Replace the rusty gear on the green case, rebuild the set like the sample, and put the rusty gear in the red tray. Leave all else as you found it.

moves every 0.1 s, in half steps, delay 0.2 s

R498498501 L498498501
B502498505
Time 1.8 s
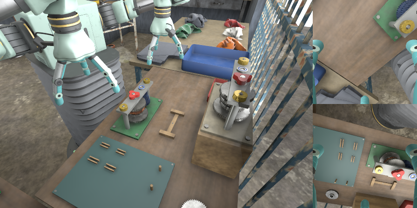C541 R451561346500600500564500577142t500418647i571541647m429541647e393523312 L504573418500600500436500423142t500582647i571459647m429459647e525526484

B507492519
B515484537
B522478553
B527474563
B529472567
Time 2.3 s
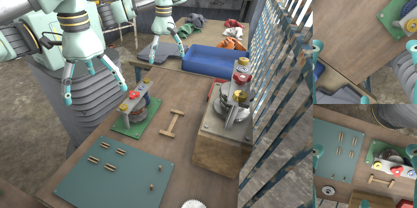C541 R460561345500600500557500582142t500418647i571541647m429541647e406523305 L506573422500600500443500418142t500582647i571459647m429459647e521526488

B527473565
B523476557
B517482543
R494494507 B510490525
hold
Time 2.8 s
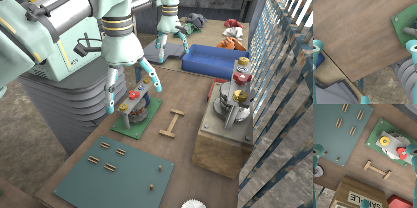C541 R482562342500600500538500592142t500418647i571541647m429541647e437523293 L511573427500600500462500408142t500582647i571459647m429459647e511526496

hold
hold
hold
hold
R499500498500498500500t500504500i497498500m503498500 L499498496500504500500t500496500i496502500m504502500
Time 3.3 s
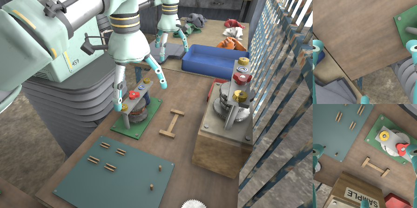C541 R483561343500600500537500593142t500418647i571541647m429541647e439523292 L511572429500600500463500407142t500582647i571459647m429459647e511526497

R497498503500496500500t500512500i490494500m510494500 L495498498500508500500t500488500i489506500m511506500
R495498508500494500500i490494500m510494500 L490498497500516500500t500488500i490506500m510506500
R494500513500492500500t500509499i491495499m509495499 L490498495500522500500t500490500i491506500m509506500
R494502513500490500500t500506500i491495500m509495500 L489498494500530500500t500494500i491506500m509506500
R495504515500486500500t500505500i490495500m510495500 L488500492500536500500t500495500i490505500m510505500
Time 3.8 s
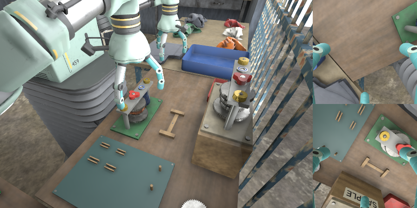C541 R483561344500600500534500594122t500431647i560534647m440534647e440523293 L511573427500600500455500411122t500569647i560466647m440466647e511526496

R494506517500484500500t500506500i490494500m510494500 L485502489500540500500t500495500i490505500m510505500
R493508520500482500500t500507500i490494500m510494500 L485502489500542500500t500494500i490505500m510505500
R492508524500480500500t500508500i490494500m510494500 L485500489500544500500t500492500i490506500m510506500
R491510527500476500500t500508500i490494500m510494500 L485500489500544500500t500492500i490506500m510506500
R492512529500474500500t500508500i490494500m510494500 L485502489499546498500t500491500i490506500m510506500
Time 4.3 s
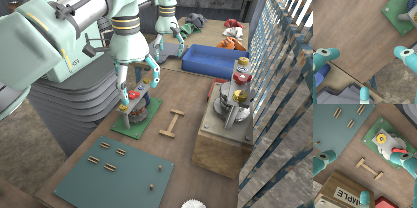C541 R482563348499600500522500597092t500441647i545526647m455526647e442524294 L508573425500600500430500428093t500559647i545474647m455474647e511525494

R490516530502472499500t500508500i490494500m510494500 L483504489500544500500t500492500i490506500m510506500
R491516531502470499500t500509500i489494500m511494500 L483502489500544500500t500492500i489506500m511506500
R490518534500468500500t500511500i489494500m511494500 L484502487500544500500t500489500i489506500m511506500
R491518533499468498500t500512500i495497500m505497500 L485502489498544501500t500488500i495503500m505503500
R491520533500468500500t500512500i496497500m504497500 L485504489500544500500t500488500i496503500m504503500
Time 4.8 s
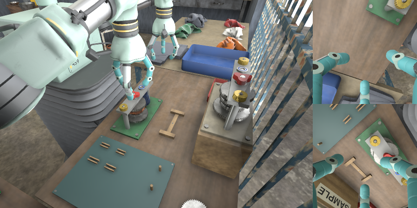C541 R481567354500600500503500600063t500453647i531518647m469518647e445526296 L505574423500600500411500453064t500547647i531482647m469482647e512524492

R491520531500468500500t500512500 L486504491500544500500t500491500i499501500m501501500
R491520531500468500500t500508497i486492495m514492495 L485506489500544500500t500491497i486508495m514508495
R490520530500470500500t500503500i499500500m501500500 L485506489500544500500t500496500i499501500m501501500
R492518529502470499500t500501501 L485506489500544500500t500492498i492505497m508505497
R492518524500474500500t500501501 L485504489500544500500t500499501i505497502m495497502
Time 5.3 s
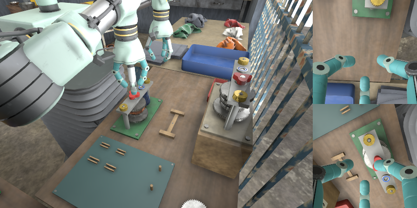C541 R479572362500600500475500597033t500470645i520511645m480511645e450528300 L502576420500600500401500490034t500530646i520489645m480489645e513523489

R492518523500474500500 L486504491500544500500
R493518520500476500500 L486506491500544500500
R492516518502478499500 L486508491500544500500
R493516516500482500500 L486508491500544500500
R495514515500482500500 L486508491500544500500
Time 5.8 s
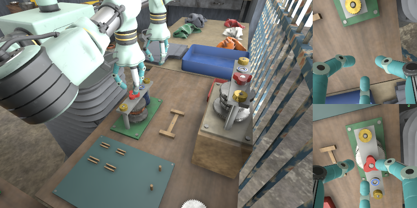C541 R478577367500600500457500590041t500471646i525514647m475514647e453530302 L500578418500600500403500525040t500529646i524486647m476486647e513522486

R496514512500484500500 L488508492498542501500
R495512510500486500500 L490510491498540501500
R495510508500488500500 L491510493500534500500
R497508508500490500500 L492508495500530500500
R498508505502490499500 L492506497500524500500
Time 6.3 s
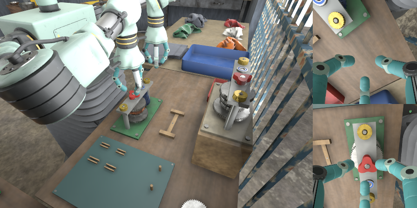C541 R477580369500600500446500584041t500471646i525514647m475514647e455532304 L497580416500600500416500554041t500529646i524486647m476486647e514523484

R497506503500492500500 L495504498500520500500
R496504501500494500500 L496502500500516500500
R496502501 L497502499500512500500
hold
hold
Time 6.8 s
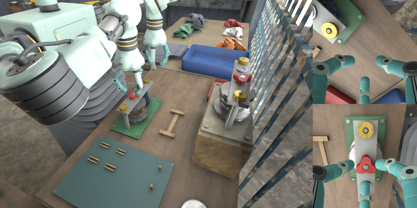C541 R477582370500600500441500581041t500471646i525514647m475514647e456533304 L497582415500600500425500567041t500529646i524486647m476486647e514523483

hold
R498498501
hold
R496498501 L496496501
R496496501 L496494501
hold
L496496500
hold
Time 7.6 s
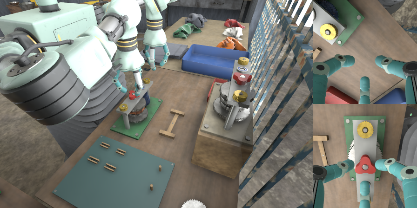C541 R477582370500600500441500581041t500471646i525514647m475514647e456533305 L497582415499600500426500567041t500529646i524486647m476486647e514523483

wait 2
R496510501
R497522503
R497528503500498500500
R499524503t500504500i496498500m504498500
R498516501t500511500i489494500m511494500
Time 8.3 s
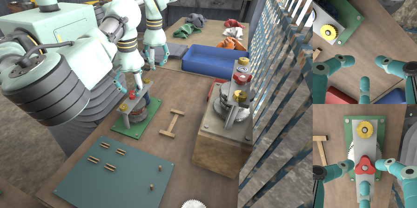C541 R477584371499600500441500581041t500471646i525515647m475514647e457535305 L496582415499600500426500567041t500529646i524486647m476486647e514523483

Rt500511501i489494500m511494500
Rt500506500i495497499m505497499
Rt500504497i493496496m506496496
Rt500510494i486492492m513492492
Rt500515492i480488488m520489488
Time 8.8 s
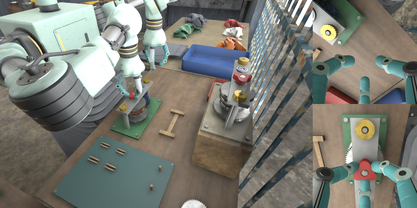C541 R477587371499600500441500580024t500480647i517510647m483510647e457537305 L496582415499600500426500567041t500529646i524486647m476486647e514523483

Ri481489489m519489489
hold
Rm518490490
Rt500510496i486492493m514492493
hold
hold
R497494499i486491492
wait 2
R497490499t500518491i477486485m523487485
R497484499t500526484i467481474m533481474
R497478499t500528482i466479471m535480471
R496476501t500525484i468481474m532482475
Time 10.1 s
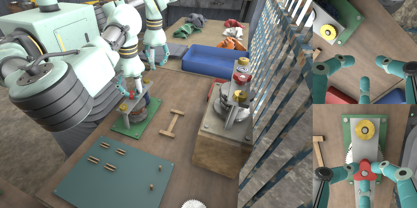C541 R477587371499600500440500580020t500482646i516509646m484509646e457536304 L496582415499600500426500567041t500529646i524486647m476486647e514523483

R496478501t500519490i474484482m526485483
R498476501t500518490i475484482m525485483
R498476501
R498476501t500520489i473484481m527484481
Rt500523487i470482477m530482478
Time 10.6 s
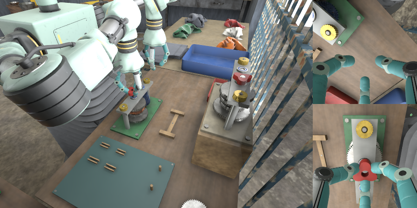C541 R477582371500600500441500580020t500482645i516509646m485509646e456533305 L496582415499600500426500567041t500529646i524486647m476486647e514523483

Rt500526484i467481473m533481473
Rt500527483i466480471m534480472
hold
Ri466480472
hold
hold
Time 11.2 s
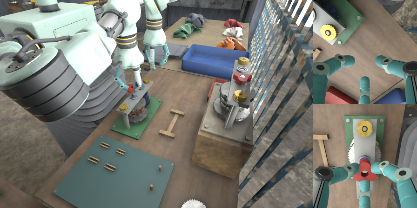C541 R477580371499600500441500580019t500482645i515509646m485509646e456532305 L496582415499600500426500567041t500529646i524486647m476486647e514523483

hold
hold
R497498499
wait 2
R496488491t500523487i470482477m530482477 L494490490500508500500
R494480474t500521488i472483480m528484480 L486484475500520500500
R495476442t500519490i475485483m525485483 L473484448499536498500
R491486411t500518491i476486484m524486484 L463490426499548498500
R491502388t500517491i477486485m523487485 L459498417500552500500
R489516378t500516492i478487486m522488486 L464504424500550500500
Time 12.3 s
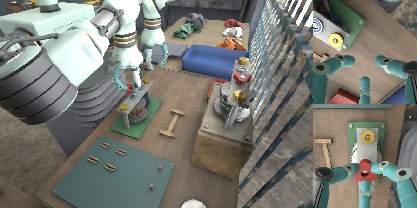C541 R476578362500600500441500580020t500482645i516509646m484509646e449530298 L493580408500600500439500580041t500529646i524486647m476486647e515520474

R490528375i479487487m521488487 L473510446500538500500
R490538380t500516492i479488487 L483510466500526500500
R491546383t500515493 L490506487500512500500
R492550385i480488488m520489488
R493556387
